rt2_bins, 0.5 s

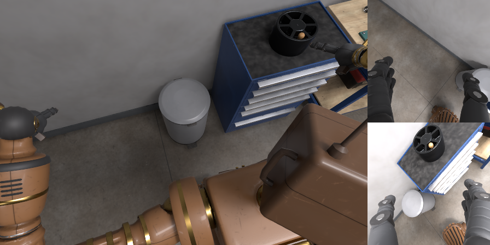R 447 -433 1344, 62 -16 -77, -62 -71 -35, 126, tips 0 -75 145, 23 74 147, 0 74 147, -23 74 147. L 445 621 1387, 40 41 -82, 60 -79 -10, 126, tips 0 76 145, 23 -74 147, 0 -74 147, -23 -74 147. Camera 101 205 1975, 36 -7 -93, -27 -96 -3

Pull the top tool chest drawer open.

0 166 190 72 179 123 191 0 128 128 128 128 128 128 128 128 128 128 128 128 128 128 128 128 128 128 0 128 128 128 128 128 128 128 128 128 128 128 128
